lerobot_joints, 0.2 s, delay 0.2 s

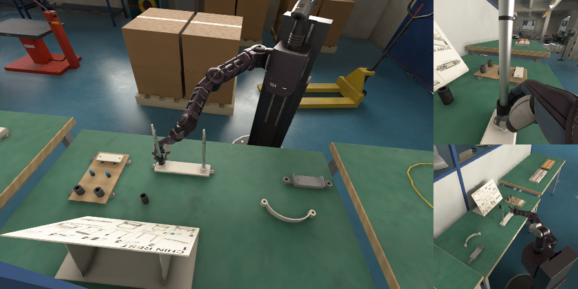R joints 84 25 -117 38 -125 38 -51, 753 -301 56, 58 21 -79, 36 -93 2, 17, tips 14 23 105, 18 51 105, 4 53 106, -8 34 55, -18 32 50. Torso joints 546. Base. Camera 1111 145 741, -61 -30 -73, -49 87 6
{"j1.pos": 84.5, "j2.pos": 24.7, "j3.pos": -117.2, "j4.pos": 38.1, "j5.pos": -124.9, "j6.pos": 38.4, "j7.pos": -51.2, "grip.pos": 21, "thumb_x.pos": 13.9, "thumb_y.pos": 23.0, "thumb_z.pos": 105.0, "index_x.pos": 18.0, "index_y.pos": 51.5, "index_z.pos": 105.2, "middle_x.pos": 4.2, "middle_y.pos": 53.1, "middle_z.pos": 105.6, "ring_x.pos": -8.2, "ring_y.pos": 33.7, "ring_z.pos": 55.2, "little_x.pos": -17.8, "little_y.pos": 32.4, "little_z.pos": 50.3, "t1.pos": 546.2, "forward.pos": 0.0, "left.pos": 0.0, "turn_left.pos": 0.0}

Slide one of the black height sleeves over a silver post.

{"j1.pos": 84.1, "j2.pos": 24.4, "j3.pos": -117.1, "j4.pos": 37.3, "j5.pos": -124.6, "j6.pos": 38.1, "j7.pos": -51.6, "grip.pos": 3, "thumb_x.pos": 11.9, "thumb_y.pos": 26.0, "thumb_z.pos": 105.0, "index_x.pos": 18.0, "index_y.pos": 52.5, "index_z.pos": 105.2, "middle_x.pos": 3.2, "middle_y.pos": 52.1, "middle_z.pos": 105.5, "ring_x.pos": -8.3, "ring_y.pos": 33.8, "ring_z.pos": 54.4, "little_x.pos": -17.6, "little_y.pos": 32.4, "little_z.pos": 50.4, "t1.pos": 546.2, "forward.pos": 0.0, "left.pos": 0.0, "turn_left.pos": 0.0}
